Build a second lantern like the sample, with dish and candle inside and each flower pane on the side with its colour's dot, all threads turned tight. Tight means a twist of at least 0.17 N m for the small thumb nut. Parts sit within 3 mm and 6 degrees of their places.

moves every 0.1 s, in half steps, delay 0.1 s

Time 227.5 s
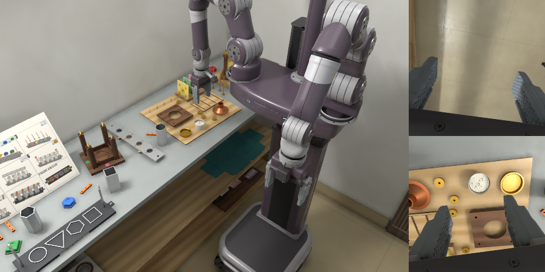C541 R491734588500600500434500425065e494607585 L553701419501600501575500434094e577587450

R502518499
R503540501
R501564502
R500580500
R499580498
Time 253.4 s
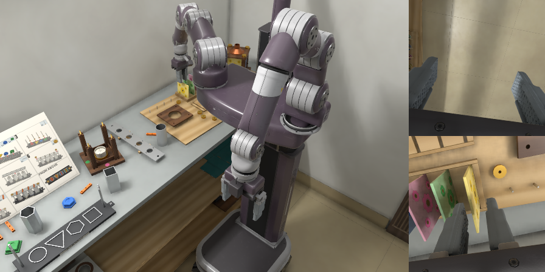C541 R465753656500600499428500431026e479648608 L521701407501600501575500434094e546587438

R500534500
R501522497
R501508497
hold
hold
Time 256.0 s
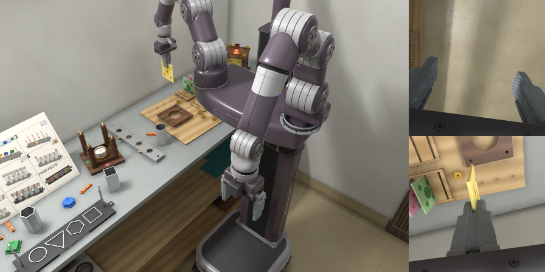C541 R446716626500600501425501434003e469605587 L521701407501600500575499434094e546587438

R439498398498504501500
R440498398498504501500
R438498399498504501500
R438498399498504501500
R440500398498504501500
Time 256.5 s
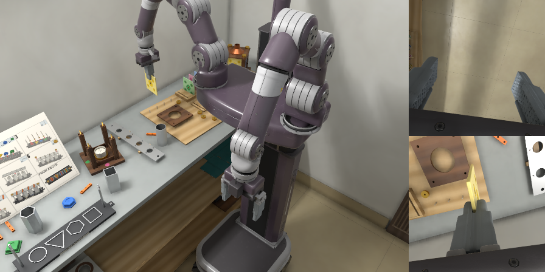C541 R429716599501600501423501437003e458601571 L521701407501600500575500434094e546587438

R440498400498504501500
R440498400496504502500
R438498399496506502500
R439498401
R439498401499504503500
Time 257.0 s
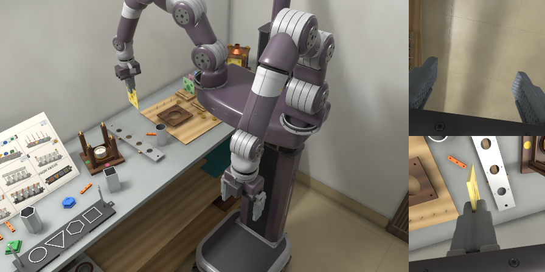C541 R412715572501600500420501440003e448601556 L521701407501600500575500434094e546587438

R438498399499504503500
R438498399498504501500
R440500400498504501500
R441498402498504501500
R446498411
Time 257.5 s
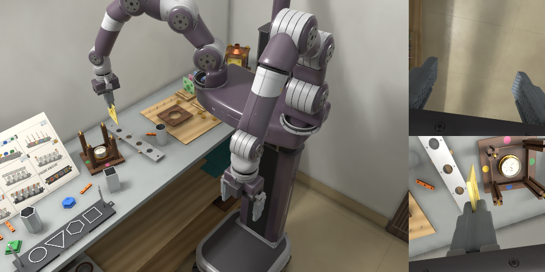C541 R394716545501600501418501443003e439605539 L521701406501600501575500434094e546587438

R452498423499502503500
R465498441499504503500
R475498459
R489498477
hold
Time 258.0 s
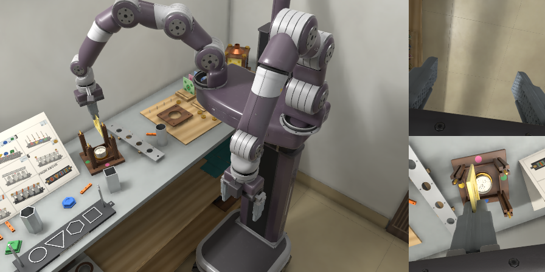C541 R385716530500600501416500445003e435609531 L521701406501600501575500434094e546587438

hold
hold
hold
hold
R505496502
hold
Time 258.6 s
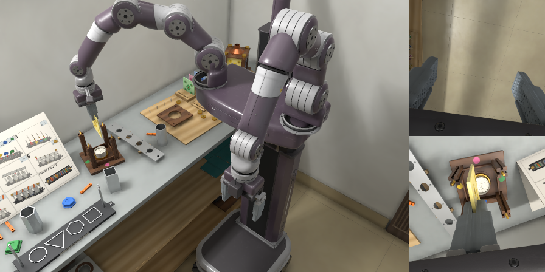C541 R385715530500600500416500445003e435609531 L521701406501600501575500434094e546587438

hold
hold
hold
R508506521
R513514540
R518520556498498501500
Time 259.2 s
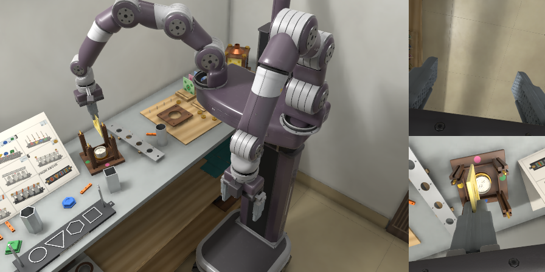C541 R386717533500600500416500445003e435610534 L521701406501600501575500434094e546587438

R521524561
R516526546
R510526526
R505522511502500499500
R503516501
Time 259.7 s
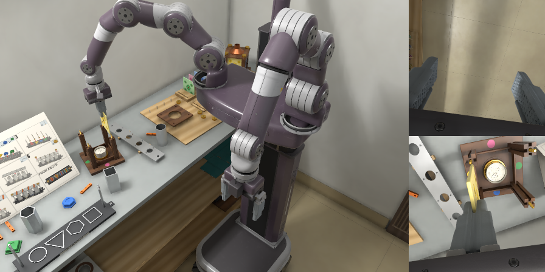C541 R389724545500600499417500444003e433614540 L521701407501600501575500434094e546587438

R502508499
hold
hold
R504496500
hold
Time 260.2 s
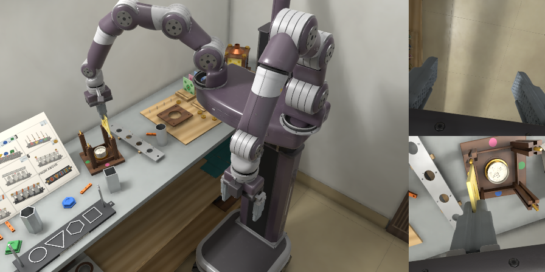C541 R389726545500600500417500444003e433615540 L521701407501600501575500434094e546587438

hold
hold
R501500502
R501502502
R503506501
R504506500
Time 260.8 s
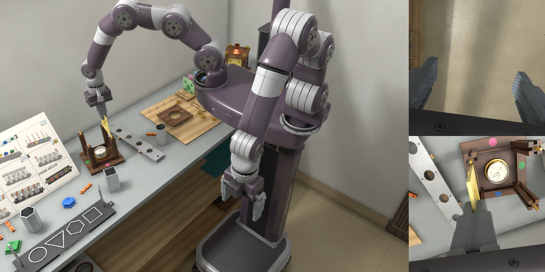C541 R389727545500600500417500444003e432616540 L521701406501600501575500434094e546587438

R504504500
R502500499
hold
hold
hold
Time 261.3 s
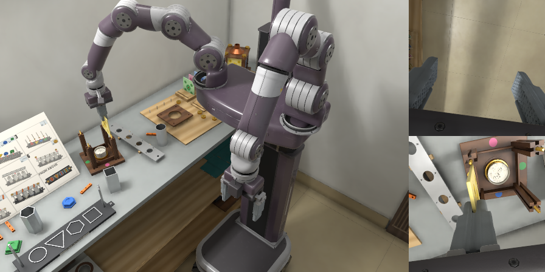C541 R389728545500600500417500444003e432616540 L521701406501600501575500434094e546587438

R503512501
R503530501
R503538501
R503538501
R503538501
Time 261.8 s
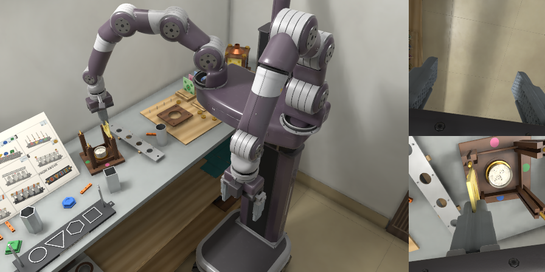C541 R389736545501600500417500444003e430623541 L521701406501600501575500434094e546587438

R502536499
R504536498
R504536500
R503536501
R503532501
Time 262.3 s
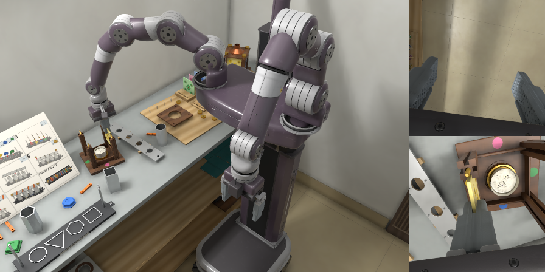C541 R389747545501600500417500444003e427632541 L521701406501600501575500434094e546587438

R503522501
R504514500
R504506500
hold
R502498499
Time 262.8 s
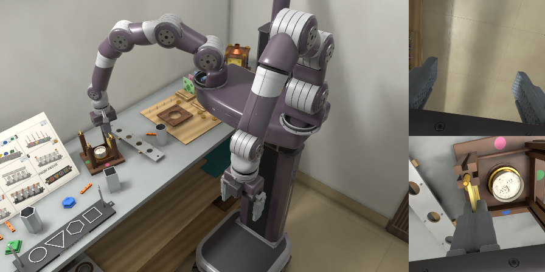C541 R389752545500600500417500444003e426635541 L521701406501600501575500434094e546587438

hold
hold
R503498501
R503500501
hold
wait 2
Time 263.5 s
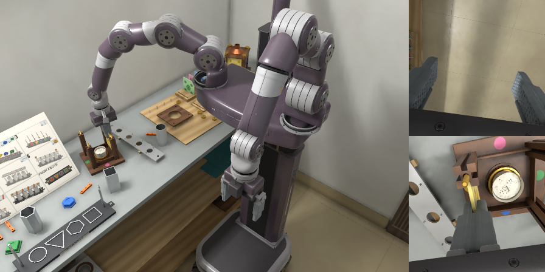C541 R389752545500600500417500444003e426636541 L521701406501600501575500434094e546587438

R504498500500500500513
hold
R503498501
hold
R503488501
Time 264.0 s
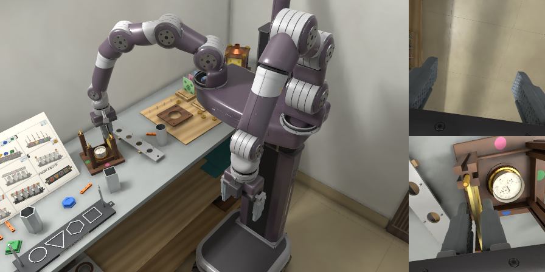C541 R389752545500600500417500444016e426636541 L521701406501600501575500434094e546587438

R502472499
R503448501
R506424504
R523424524
R547448560499498498500
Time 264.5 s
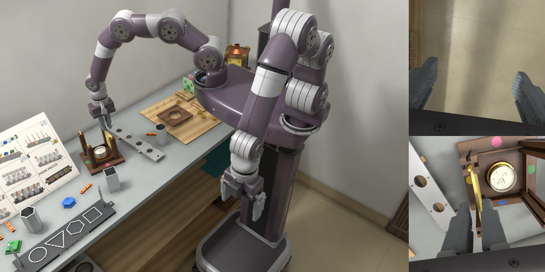C541 R391737547500600500417500444016e430623542 L521701406501600501575500434094e546587438

R563472583499496498500
R570490593500494500500
R571498597500494500500e526480567 Le501500502
R574498597502496499500
R574498597502496499500
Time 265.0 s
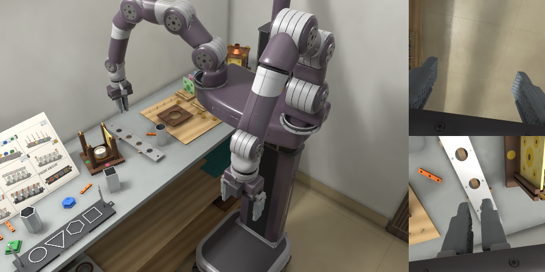C541 R408734572499600499420499441016e439615559 L521701407501600501575500434094e546587438

R574498597502496499500
R574498597502496499500
R574500597501494497500
R573500596501494497500
R572500598502496499500
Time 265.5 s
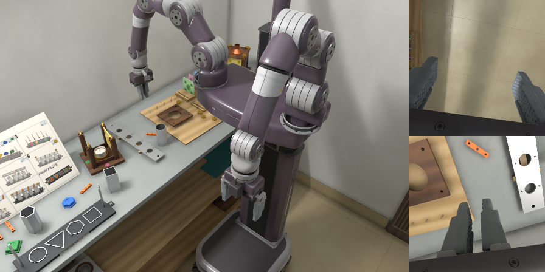C541 R428734599500600499423499437016e451615578 L521701407501600501575500434094e546587438

R571500597502496499500
R571498597502496499500
R574498597502496499500
R574500597504496498500
R572500598504494498500
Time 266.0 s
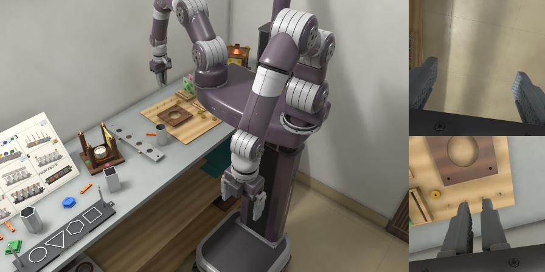C541 R447734625499600499425499434016e466618593 L521701407501600501575500434094e546587438

R571500597502494499500
R569500591502496499500
R563498585502496499500
R551498569
R537500549
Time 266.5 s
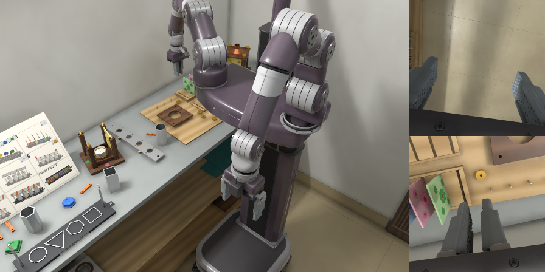C541 R464734649499600499428499431016e478626604 L521701407501600501575500434094e546587438

R523500529
R511498513502498499500
hold
hold
hold
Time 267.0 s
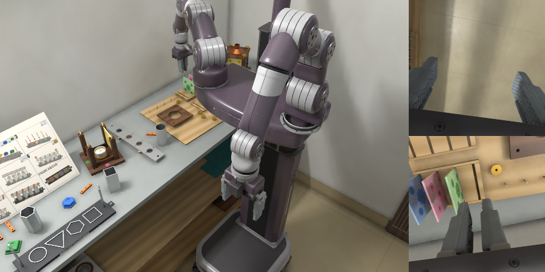C541 R467734653500600499429500430016e480628605 L521701407501600501575500434094e546587438

hold
R501498497
R500498496
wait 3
B496500500
B487500499
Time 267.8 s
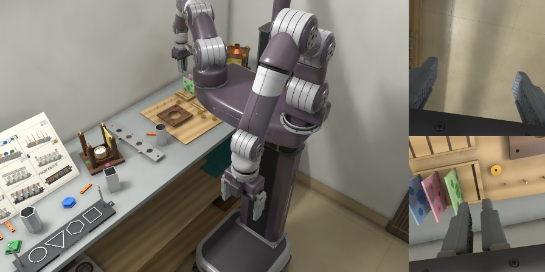C541 R467734653500600500428500430016e481628605 L521701407501600501575500434094e546587439

B478500499
B478500499
R507500505 B487500499
hold
hold
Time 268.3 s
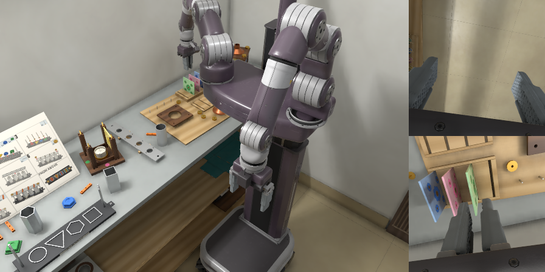C541 R475735661499600499428499430016e486628612 L528700415500600500575500433094e551587445

hold
hold
hold
hold
hold
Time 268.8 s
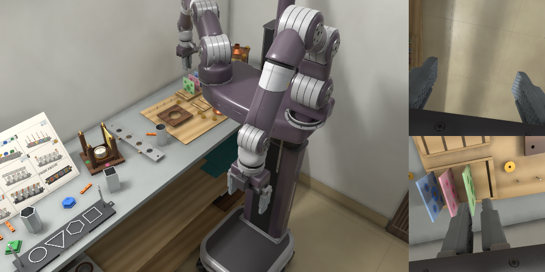C541 R473734659500600500428500430016e486628612 L526701413501600501575500433094e551587445

hold
hold
R498522501500500500510
R501550511
R501572515
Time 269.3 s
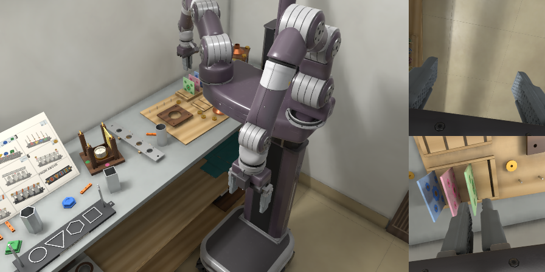C541 R473738660500600499428499430026e486634613 L526701413501600501575500433094e551587445

R499580516
R500568509
R501550502
R501538497
R502528499
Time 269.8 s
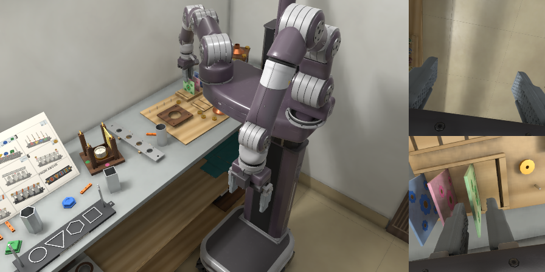C541 R473756663500600499428499430026e486651615 L526701413501600500574500433094e551587445

R502516499
hold
R499500498502500499500
hold
hold
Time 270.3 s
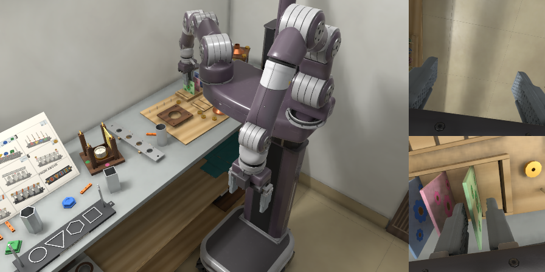C541 R473759663500600500428500430026e485654615 L526701413501600500575500433094e551587445

R501496497500500500474
hold
hold
hold
R501496497
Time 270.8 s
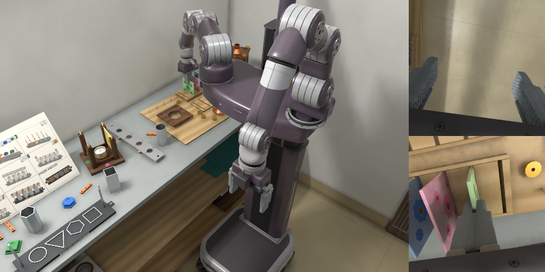C541 R473759663500600500428500430003e485653615 L526701413501600500575500433094e551587445

R501484497
R501468497
R502454499
R501442497
R501422497
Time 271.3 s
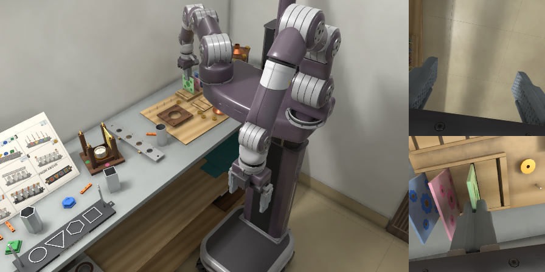C541 R473750663500600500428500430003e485644615 L526701413501600500575500433094e551587445

R499404498
R499392498
R500392496
R492396484
R481410467498502501500
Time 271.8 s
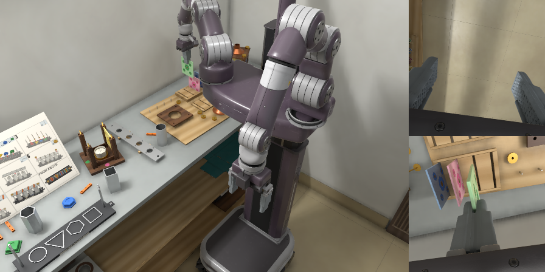C541 R472723662500600500428500430003e486621610 L526701413501600500575500433094e551587445

R463444438
R446478413498504501500
R438494401499504498500
R437498399499504498500
R437498399498504501500
